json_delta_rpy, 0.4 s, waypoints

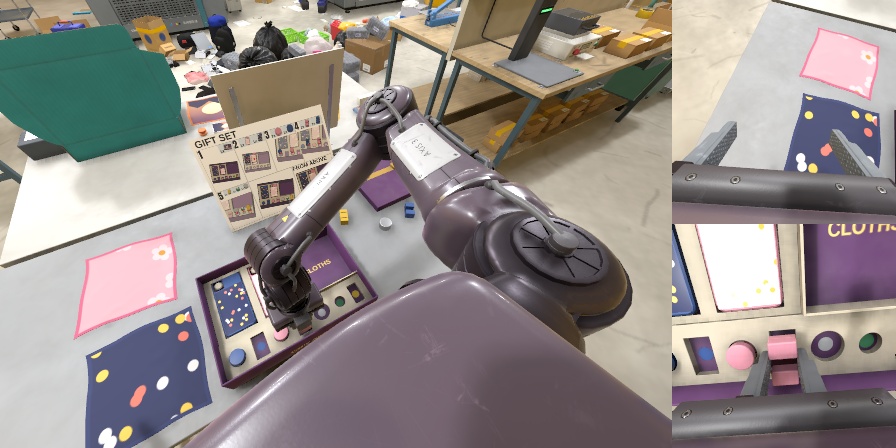R 301 -104 69, 0 0 -100, -21 -98 0, 30. L 411 403 237, 64 0 -77, 0 -100 0, 110. Base. Head -41 53. Camera 110 -48 698, 45 -39 -80, -66 -75 0

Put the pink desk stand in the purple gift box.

{"right": {"position": {"x": 0.3, "y": -0.4, "z": -7.5}, "rotation": {"roll": 0.1, "pitch": 0.0, "yaw": 0.0}, "grip": 0.25}, "left": {"position": {"x": 0.0, "y": -0.2, "z": 0.0}, "rotation": {"roll": 0.1, "pitch": 0.0, "yaw": 0.0}}}
